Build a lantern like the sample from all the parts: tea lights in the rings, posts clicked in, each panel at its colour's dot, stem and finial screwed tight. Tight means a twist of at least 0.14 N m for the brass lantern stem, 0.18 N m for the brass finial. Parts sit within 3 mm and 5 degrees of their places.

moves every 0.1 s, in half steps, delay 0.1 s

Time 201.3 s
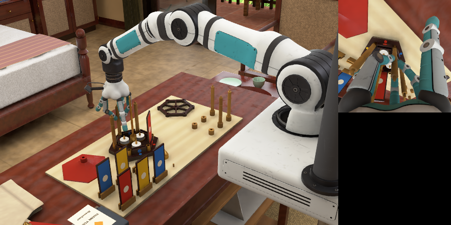C529 R448688590499600500579500561007t500487645i597468642m507509646r494508646l404469642e511585528

R495522505
hold
hold
R497514504
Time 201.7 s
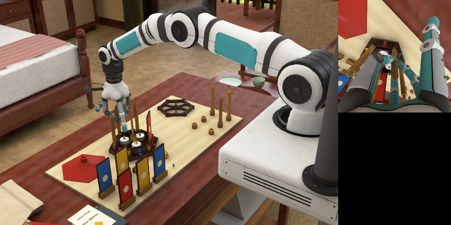C529 R447688590499600501579500561007t500487645i597468642m506509645r494508645l404469642e511586528

R497510504
R495504505
R495500505
R495500505
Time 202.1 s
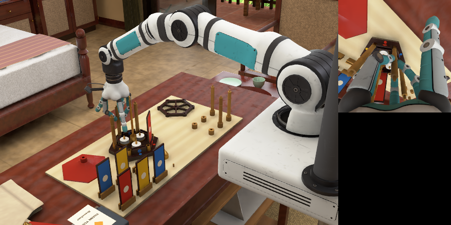C529 R447688590499600500579500561007t500487645i597468642m506509646r493508646l404469642e511585528

R495500505
hold
hold
Rt500512493i501500499m494491494r506491494
R495500505t500500499i501500500m500499500r500499500
